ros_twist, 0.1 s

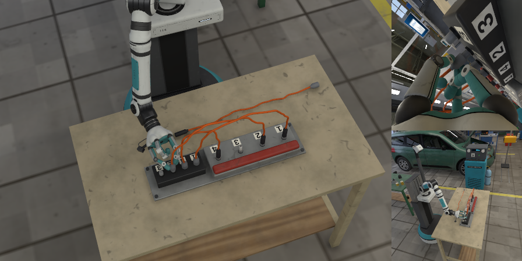R 745 -169 893, 94 21 -27, -19 98 11, 13, tips 0 -20 150, -20 6 93, 8 11 144, -4 10 142, -26 -8 108. Base. Camera 1724 -279 2618, -53 11 -84, 27 96 -4

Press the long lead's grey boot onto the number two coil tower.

twist: {linear: {x: -0.004, y: 0.001, z: -0.012}, angular: {x: 0.00, y: 0.00, z: 0.00}}
gripper: {position: 0.000}
thumb: {thumb_x: 0.000, thumb_y: 0.000, thumb_z: 0.000}
index: {index_x: 0.000, index_y: 0.000, index_z: 0.000}
middle: {middle_x: 0.000, middle_y: 0.000, middle_z: 0.000}
ring: {ring_x: 0.000, ring_y: 0.000, ring_z: 0.000}
little: {little_x: 0.000, little_y: 0.000, little_z: 0.000}
cmd_vel: {linear: {x: 0.000, y: 0.000}, angular: {z: 0.00}}
